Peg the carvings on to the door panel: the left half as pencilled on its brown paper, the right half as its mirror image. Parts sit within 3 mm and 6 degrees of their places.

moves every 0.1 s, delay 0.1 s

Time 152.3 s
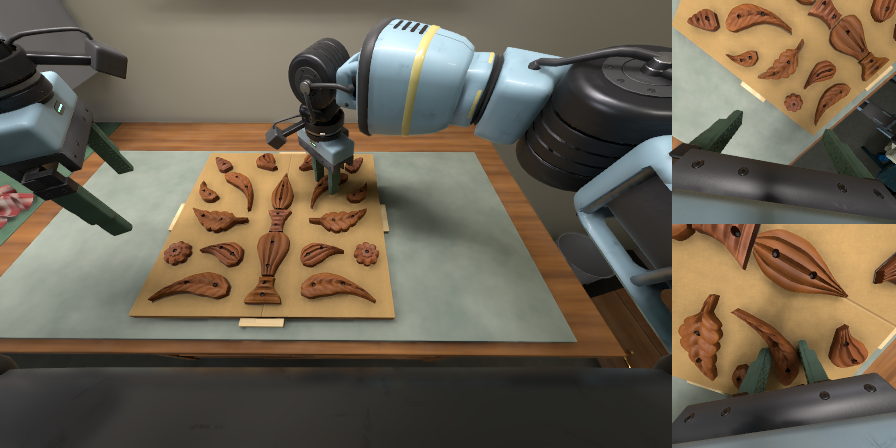C555 R495589339500600501438499578040e561529299 L427558302499600500545500411110e368528261 E500555

R499497500
R499487500
R498478498
R495482493
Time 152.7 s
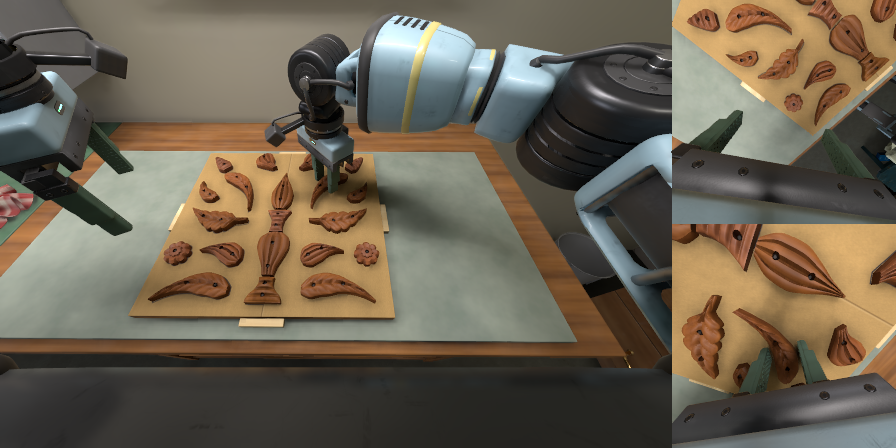C555 R495586339499600500438499578038e561528299 L427558302499600500545500411110e368528261 E500555

R492493489500500500462
R493499490
R495501493
R497504496
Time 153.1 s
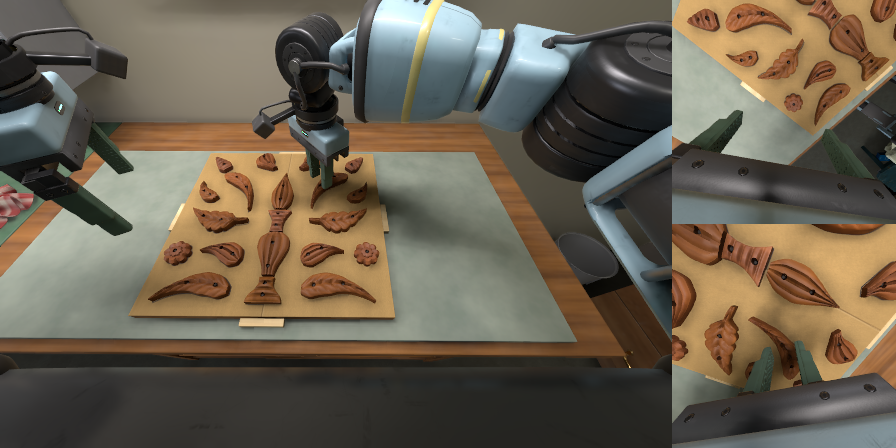C555 R492581335499600500438499578024e560525298 L427558302499600500545500411110e368528261 E500555

R499508499
R500512500
R500516500
R501522500
